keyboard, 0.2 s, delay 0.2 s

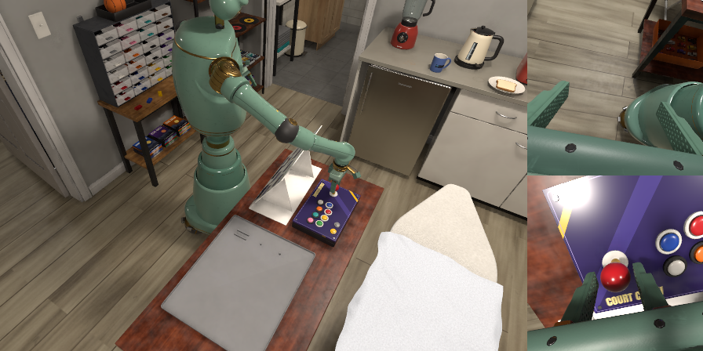R 358 1113 1047, 0 100 -1, -54 -1 -84, 45. L -56 1063 1788, 54 77 -34, -54 0 -84, 110. Base. Camera 1930, 2 71 71, 100 -3 0

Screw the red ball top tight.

R> x40
